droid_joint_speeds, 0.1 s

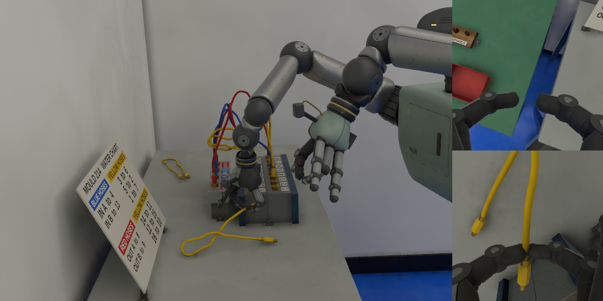R joints 123 23 -132 94 -65 25 -150, 577 -205 84, 1 -9 -100, 58 -81 8, 0, tips 0 -10 128, 23 84 143, 0 7 130, -23 79 145. L joints 149 45 -119 110 -77 10 -120, 588 274 347, 57 6 -82, 2 -100 -6, 17, tips 0 18 129, 23 -101 131, 0 -17 131, -23 -101 131. Torso joints 622. Base. Camera 940 1211 726, -21 -93 -30, -97 23 -5

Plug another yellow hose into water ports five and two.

[0.45, 0.27, 0.19, 0.29, -0.16, -0.05, 0.23, 1.00, 0.000, 0.019, -0.018, 0.000, 0.006, -0.012, 0.000, -0.019, -0.027, 0.000, 0.000, 0.000, -0.03, 0.30, -0.10, 0.12, -0.09, 0.08, -0.21, 0.86, 0.000, 0.000, 0.000, 0.000, 0.000, 0.000, 0.000, 0.000, 0.000, 0.000, 0.000, 0.000, 0.000, 0.000, 0.000, 0.00]
